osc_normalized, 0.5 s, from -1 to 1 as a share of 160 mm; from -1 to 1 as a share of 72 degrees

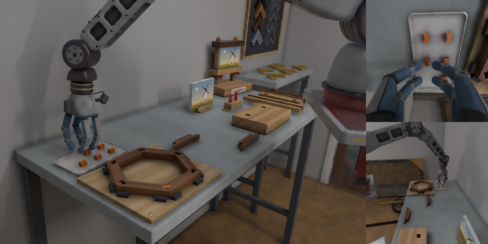R 898 42 861, 3 8 -100, -90 44 0, 20, tips 18 -18 146, 18 18 147, -18 18 146, -18 -18 147. Base. Camera 527 835 1252, 11 -93 -35, -99 -13 5

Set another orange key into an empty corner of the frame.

[-0.001, 0.001, -0.056, 0.000, 0.001, -0.006, 0.72, 0.000, 0.007, 0.000, 0.000, -0.015, 0.004, 0.000, -0.007, 0.000, 0.000, 0.013, 0.000, 0.000, 0.000, 0.000]
